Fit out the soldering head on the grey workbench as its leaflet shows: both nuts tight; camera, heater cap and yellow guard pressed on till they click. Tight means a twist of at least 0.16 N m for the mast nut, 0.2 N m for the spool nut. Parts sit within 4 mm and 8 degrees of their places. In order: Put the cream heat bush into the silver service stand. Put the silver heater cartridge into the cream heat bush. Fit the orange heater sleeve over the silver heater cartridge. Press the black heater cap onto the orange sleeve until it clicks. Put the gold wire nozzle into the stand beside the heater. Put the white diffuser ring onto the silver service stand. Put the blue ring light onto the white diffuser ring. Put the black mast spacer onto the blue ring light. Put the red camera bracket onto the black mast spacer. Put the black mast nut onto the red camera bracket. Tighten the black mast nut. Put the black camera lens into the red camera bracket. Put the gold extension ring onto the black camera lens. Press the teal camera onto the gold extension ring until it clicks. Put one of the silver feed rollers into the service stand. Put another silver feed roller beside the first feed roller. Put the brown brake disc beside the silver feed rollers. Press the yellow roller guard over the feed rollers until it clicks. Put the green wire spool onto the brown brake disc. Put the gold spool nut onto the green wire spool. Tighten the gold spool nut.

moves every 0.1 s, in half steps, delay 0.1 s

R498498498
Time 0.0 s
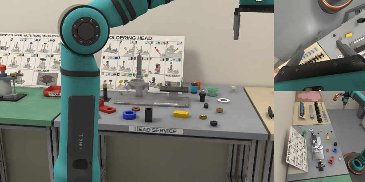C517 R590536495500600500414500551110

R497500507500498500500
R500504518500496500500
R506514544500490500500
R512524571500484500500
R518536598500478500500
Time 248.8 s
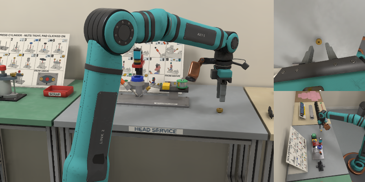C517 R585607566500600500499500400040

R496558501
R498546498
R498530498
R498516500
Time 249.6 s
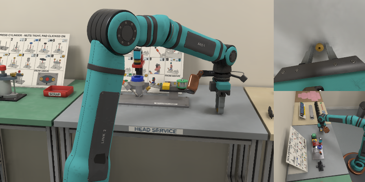C517 R585618566500600500499500400039

hold
hold
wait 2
R498484500
R496468501500496500500
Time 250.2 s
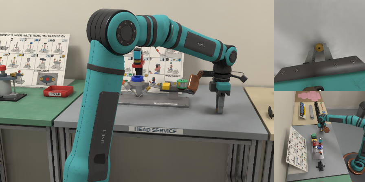C517 R585618566500600500499500400025

R489438507500488500500
R479412515500478500500
R462390531500468500500
R447380545500460500500
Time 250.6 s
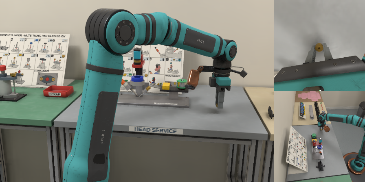C517 R584609567500600501506501400025

R433380558500456500500
R425384566500454500500
R421390575500454500500
R418396580500456500500
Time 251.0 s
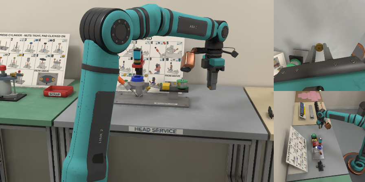C517 R574591576500600500529500404025

R414408589500456500500
R411424594500456500500
R411454596500458500500
R417484595500460500500
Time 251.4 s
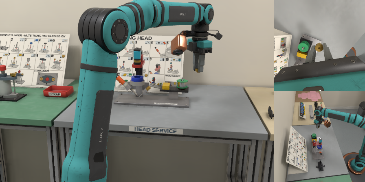C517 R562578590500600500551500414025

R433520577502468500500
R451544556502476502500
R472550531
R485542514
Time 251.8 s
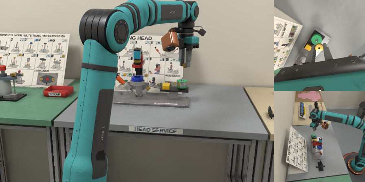C517 R552579601501600500564500423025

R495526503500498500500
hold
R500502498
hold
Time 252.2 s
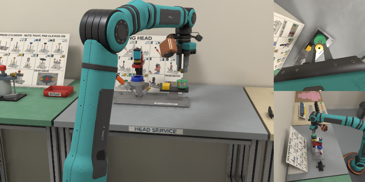C517 R551585603500600500566500425025

hold
hold
hold
R502498498
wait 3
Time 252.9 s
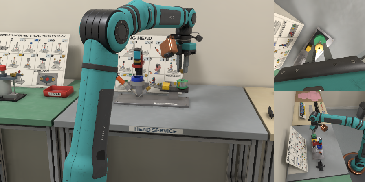C517 R551585603500600500566500425025

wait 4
R497500495
R496506493
R496518493
R499526496
R500530498
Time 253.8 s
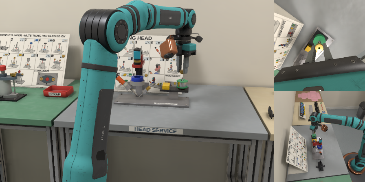C517 R551586602500600500566500425025

R500528498
R498524498
R498518498
R498512498
